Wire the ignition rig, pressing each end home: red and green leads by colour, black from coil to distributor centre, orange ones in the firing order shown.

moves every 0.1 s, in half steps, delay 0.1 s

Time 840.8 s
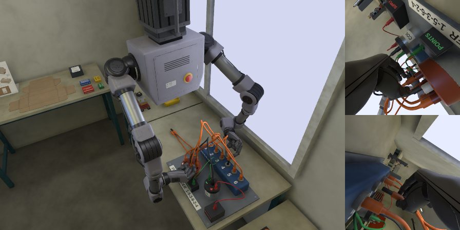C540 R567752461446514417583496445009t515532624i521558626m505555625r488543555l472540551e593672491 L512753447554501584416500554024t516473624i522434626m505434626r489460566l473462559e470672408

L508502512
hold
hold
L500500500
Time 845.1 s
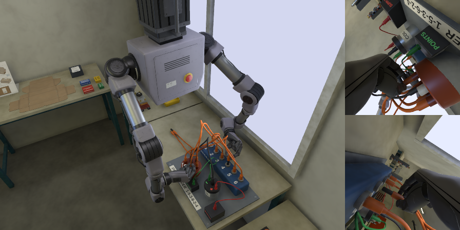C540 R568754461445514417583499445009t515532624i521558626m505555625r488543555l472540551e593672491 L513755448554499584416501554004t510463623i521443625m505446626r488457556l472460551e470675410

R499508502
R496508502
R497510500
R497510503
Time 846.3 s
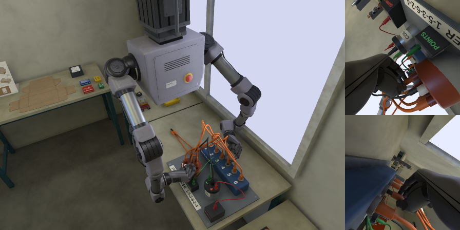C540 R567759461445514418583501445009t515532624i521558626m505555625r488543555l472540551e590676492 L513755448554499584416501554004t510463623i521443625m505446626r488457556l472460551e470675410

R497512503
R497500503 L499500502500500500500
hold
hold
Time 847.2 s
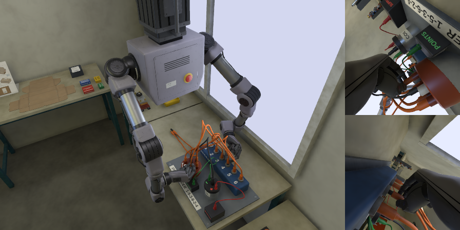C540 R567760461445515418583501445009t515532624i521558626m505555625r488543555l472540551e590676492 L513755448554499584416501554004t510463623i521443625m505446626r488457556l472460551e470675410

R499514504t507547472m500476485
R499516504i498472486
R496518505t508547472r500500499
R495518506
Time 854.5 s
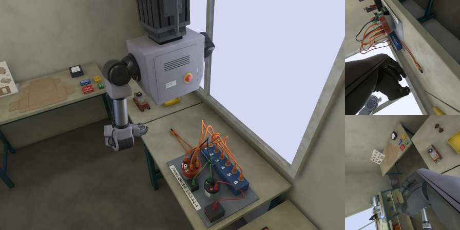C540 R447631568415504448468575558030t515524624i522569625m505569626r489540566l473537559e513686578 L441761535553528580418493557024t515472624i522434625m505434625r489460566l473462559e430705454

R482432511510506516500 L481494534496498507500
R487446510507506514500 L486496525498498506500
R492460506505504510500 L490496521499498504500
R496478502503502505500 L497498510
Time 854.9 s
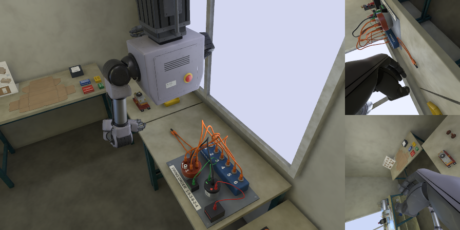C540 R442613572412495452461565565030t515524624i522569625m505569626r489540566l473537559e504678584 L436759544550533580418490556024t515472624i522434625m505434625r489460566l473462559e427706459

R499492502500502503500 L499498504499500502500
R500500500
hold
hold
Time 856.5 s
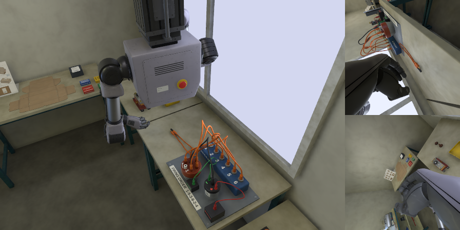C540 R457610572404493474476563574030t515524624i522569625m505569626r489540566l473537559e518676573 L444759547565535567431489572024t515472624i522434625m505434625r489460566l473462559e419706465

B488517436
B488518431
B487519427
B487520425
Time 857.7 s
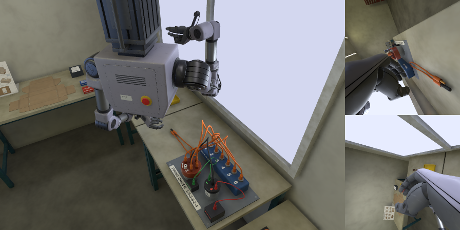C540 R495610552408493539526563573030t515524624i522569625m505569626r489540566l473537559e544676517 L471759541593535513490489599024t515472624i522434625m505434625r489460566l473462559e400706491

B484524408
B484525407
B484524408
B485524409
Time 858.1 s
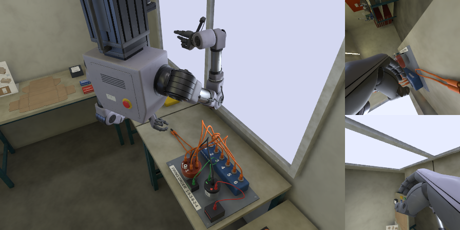C540 R506610538421494561544563563030t515524624i522569625m505569626r489540566l473537559e544676491 L479759533593535488516489598024t515472624i522434625m505434625r489460566l473462559e398706504

B485524410
B485524412
B484524412
B484523413
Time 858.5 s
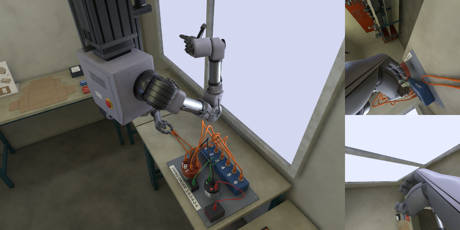C540 R513610523439493579559563550030t515524624i522569625m505569626r489540566l473537559e537676467 L485759525587535465541489591024t515472624i522434625m505434625r489460566l473462559e400706517

B485522415
B486522418
B486521421
B487520427
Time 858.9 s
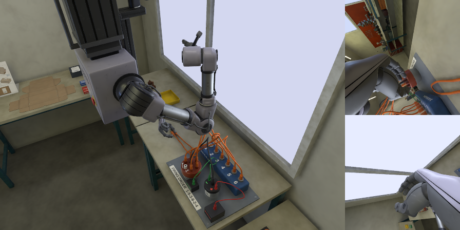C540 R515610507460493591569563535030t515524624i522569625m505569626r489540566l473537559e525676447 L489759515576535446561489579024t515472624i522434625m505434625r489460566l473462559e404706528

B487519428
B488518431
B489517435
B490515441
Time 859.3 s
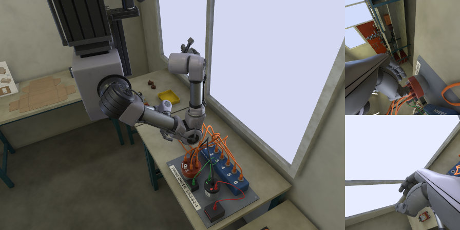C540 R514610495477493597574563522030t515524624i522569625m505569626r489540566l473537559e512676432 L490759508565535433574489566024t515472624i522434625m505434625r489460566l473462559e409706537

B490514445
B490513450
B491512455
B493511460
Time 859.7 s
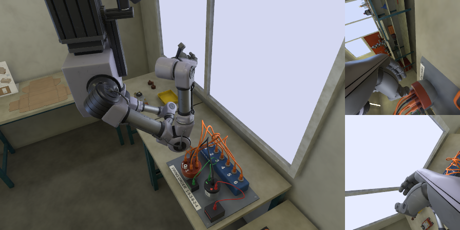C540 R511610484494493600577563509030t515524624i522569625m505569626r489540566l473537559e499676423 L490759501553535422584489553024t515472624i522434625m505434625r489460566l473462559e415706542

B494509465
B495507471
B495506476
B496505482
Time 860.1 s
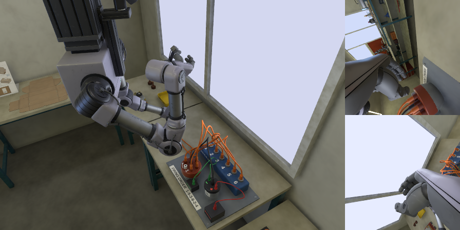C540 R509610478503493600577563501030t515524624i522569625m505569626r489540566l473537559e491676419 L489759497545535418589489544024t515472624i522434625m505434625r489460566l473462559e419706546

B497503488
B499501493
hold
hold
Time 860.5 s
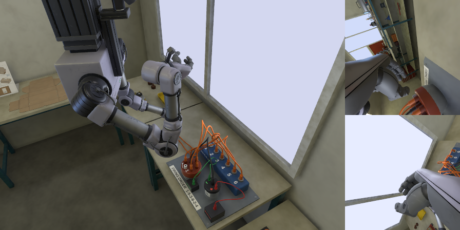C540 R508610476507493600577563499030t515524624i522569625m505569626r489540566l473537559e487676417 L489759495543535416590489542024t515472624i522434625m505434625r489460566l473462559e420706547

hold
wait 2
L504504511506500505500
L510506522512500510500
L517510536520498514500
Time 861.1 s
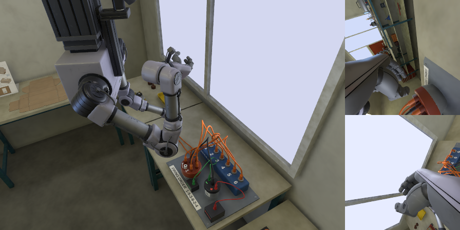C540 R508610476507493600577563499030t515524624i522569625m505569626r489540566l473537559e487676417 L489759495542535416590489541024t515472624i522434625m505434625r489460566l473462559e421706547

L519512543523496517500
L516514548527496518500
L519512551530496520500
L521512552530496520500
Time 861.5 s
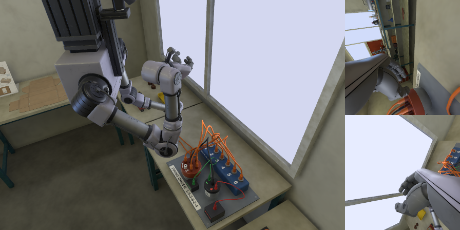C540 R508610476507493600577563499030t515524624i522569625m505569626r489540566l473537559e487676417 L492763505539553425591494542024t515472624i522434625m505434625r489460566l473462559e425705551

L521512549530494520500
L518512550530494520500
L518512550531494522500
L518510550531492522500
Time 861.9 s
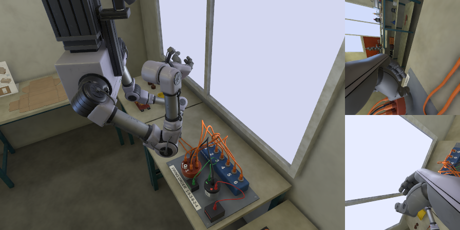C540 R508610476507493600577563499030t515524624i522569625m505569626r489540566l473537559e487676417 L495766514533570437590497544024t515472624i522434625m505434625r489460566l473462559e431703555

L518510550531492519500
L515510547531492519500
L515510544531492519500
L515510541531490519500
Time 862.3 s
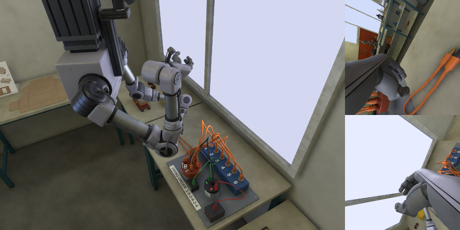C540 R508610476507493600577563499030t515524624i522569625m505569626r489540566l473537559e487676417 L499768525524586456588500548024t515472624i522434625m505434625r489460566l473462559e437702558

L509512539530490518500
L504514532530490520500
L499516523530490520500
L494518516528490519500
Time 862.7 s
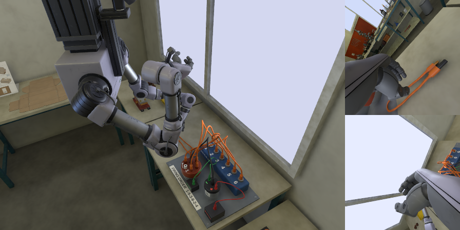C540 R508610476507493600577563499030t515524624i522569625m505569626r489540566l473537559e487676417 L500772535513597479583501555024t515472624i522434625m505434625r489460566l473462559e444700558

L492518512525492517500
L492516509522494514500
L495512506519494511500
L496510505516494509500
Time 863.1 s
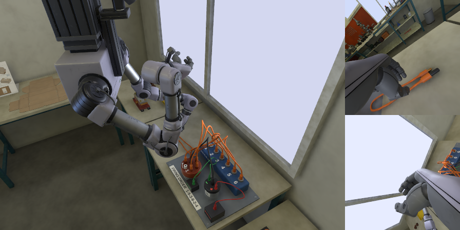C540 R508610476507493600577563499030t515524624i522569625m505569626r489540566l473537559e487676417 L499775539501600498580500560024t515472624i522434625m505434625r489460566l473462559e448700555

L497506503510496506500
L499504502506498502500
hold
hold
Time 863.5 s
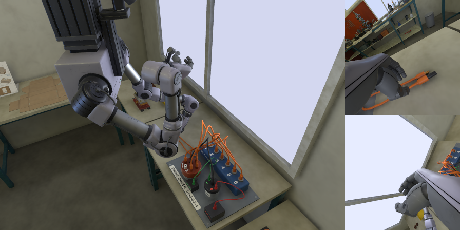C540 R508610476507493600577563499030t515524624i522569625m505569626r489540566l473537559e487676417 L498777540496600506578499562024t515472624i522434625m505434625r489460566l473462559e449700554

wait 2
L493504515500502503500
L487510531500504503500
L482514543502504501500
L482518540502504501500
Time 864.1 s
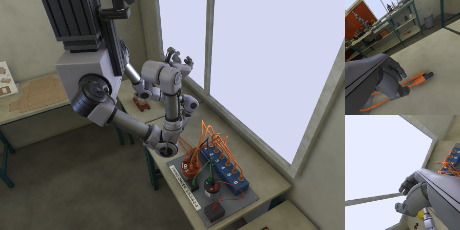C540 R508610476507493600577563499030t515524624i522569625m505569626r489540566l473537559e487676417 L497778543496600506579500561024t515472624i522434625m505434625r489460566l473462559e449699555

L487524528
L495528512
L499526502
L501520498
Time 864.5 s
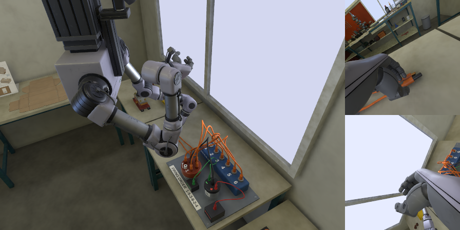C540 R508610476507493600577563499030t515524624i522569625m505569626r489540566l473537559e487676417 L494782549495600507580500560024t515472624i522434625m505434625r489460566l473462559e450699557

L504518501
L507518504
L505516504
L500512503
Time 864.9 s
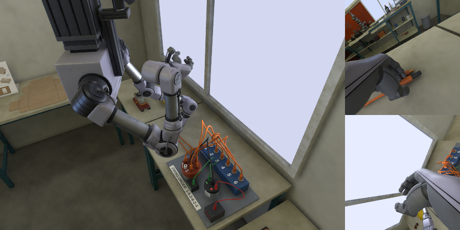C540 R508610476507493600577563499030t515524624i522569625m505569626r489540566l473537559e487676417 L495786549495600507580500560023t515472624i522435625m505434625r489460566l473462559e453698557

L499506502
hold
hold
Lt500499500i500501500m500501500
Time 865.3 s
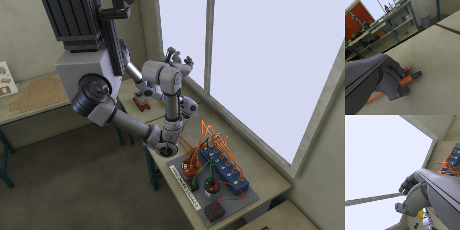C540 R508610476507493600577563499030t515524624i522569625m505569626r489540566l473537559e487676417 L495787549495600507580500560023t515472624i522434625m505434625r489460566l473462559e454697556

Lt500496500i500504500m500504500
hold
Lt500496500i500504500m500503501
Lt500496500i500504500m500503501
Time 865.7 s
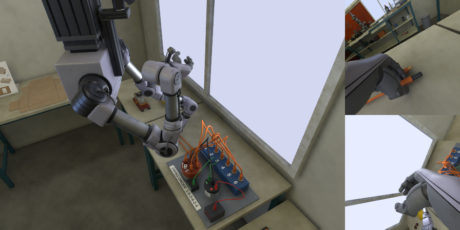C540 R508610476507493600577563499030t515524624i522569625m505569626r489540566l473537559e487676417 L495787549495600506580500560017t515470624i522438625m505438624r489460566l473462559e455697556

Lt500496500i500504500m500503501
Lt500501500i500499500m500504501
Lm500502501
Lt501486496i499507498m500505498r500500499l500500499
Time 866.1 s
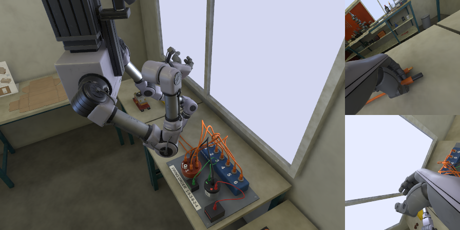C540 R508610476507493600577563499030t515524624i522569625m505569626r489540566l473537559e487676417 L495787549495600506580500560014t515469625i522439626m505440625r489460566l473462559e454697556

Lt503473490i499514496m500510495r500500497l500500497
Lt505465484i498518493m500515492
Lt505466484r500500497l500500498
Li499518493r500500497l500500498
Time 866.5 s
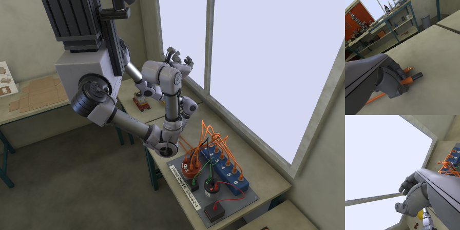C540 R508610476507493600577563499030t515524624i522569625m505569626r489540566l473537559e487676417 L495787549495600507580500560010t514466624i522440625m505442624r489460564l473462557e454697556

Ll500500498
Li498519492r500500497l500500498
hold
Lt505466484r500499497l500499498
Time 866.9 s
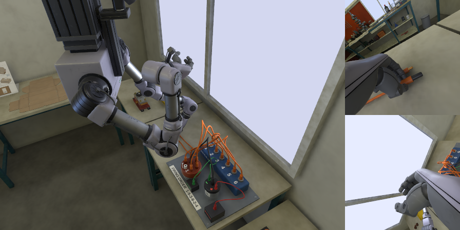C540 R508610476507493600577563499030t515524624i522569625m505569626r489540566l473537559e487676417 L495787549495600507580500560009t514465624i522440625m505442624r489460560l473462555e454697556

L499502502
L499494502
L500482500500500500500t505467485m500515493r500499499l500499498
L500468500
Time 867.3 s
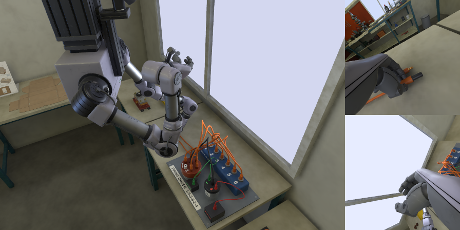C540 R508610476507493600577563499030t515524624i522569625m505569626r489540566l473537559e487676417 L495787549495600507580500560009t514465624i522440625m505442624r488459557l473461553e454697556

R500504500500500503500 L500460500
R499524502502498510500 L500464500496500499500r500499499l500499499
R497546503503496521500 L502468501491500495500
R496566505505494531500 L499466504490500494500
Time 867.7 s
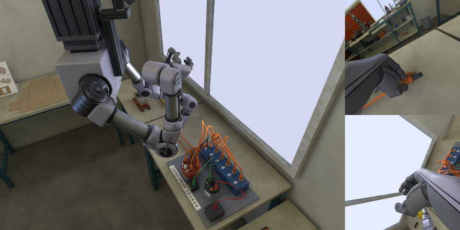C540 R508611476506493600576565500030t515524624i522569625m505569626r489540566l473537559e486677417 L495780549496600506580500560009t514465624i522440625m505442625r488458556l472460551e449699558

R493574505507494535500 L498462506488500492500
R492582503507494538500 L497458503487500491500
R492580503506494536500 L497458503487500491500
R490580505506494539500 L499456502487500491500
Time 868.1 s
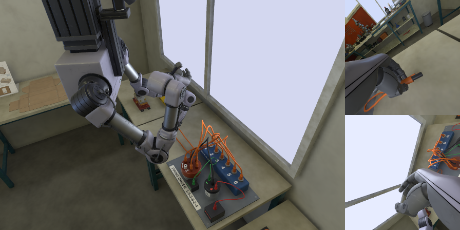C540 R507625477504490599559581506030t515524624i522569625m505569626r489540566l473537559e475688417 L495772549501600498580500560009t514465624i522440625m505441625r488457556l472460550e443699563

R490580505506496539500 L499456502487500491500
R488580505506496539500 L499456502488500490500
R486576504506496536500 L497458500489502491500
R486576504506496536500 L497456497488502492500
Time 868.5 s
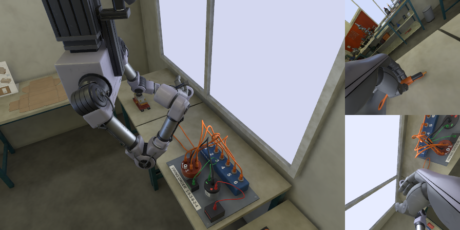C540 R505640477504487599537592511030t515524624i522569625m505569626r489540566l473537559e461697419 L495764549507599490580500560009t514465624i522440625m505441625r488457556l472460550e438698568

R485576503507496538500 L497454497487502491500
R485578503507498538500 L495454496487502491500
R483578501507498538500 L497454495488502492500
R482578503507498538500 L497452492488502492500
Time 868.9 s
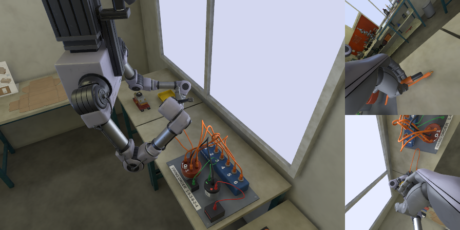C540 R502655478505483598512598516030t515524624i522569625m505569626r489540566l473537559e447703419 L495755549513597482581500559009t514465624i522440625m505441625r488457556l472460550e434696573

R479578503509498539500 L497450492487504491500
R479576503509500539500 L494450492487504491500
R479576503507500538500 L495450490488504492500
R477580502507500538500 L493450489488504492500
